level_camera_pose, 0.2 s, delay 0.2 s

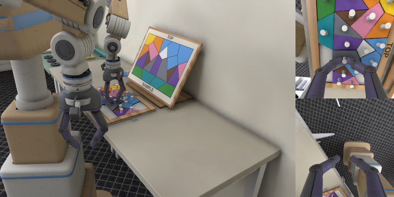R -142 372 496, 0 100 1, -100 0 -8, 23, tips 0 -20 146, 0 20 146. L -129 493 956, 0 100 1, 75 -1 66, 7, tips 0 12 146, 0 -12 146. Base. Camera 528, 1 45 89, 100 -2 0
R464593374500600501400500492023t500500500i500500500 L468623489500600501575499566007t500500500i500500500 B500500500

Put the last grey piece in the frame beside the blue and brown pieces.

R464593374500600500400500492023 L468624489500600501575499566000t500497499i500505498
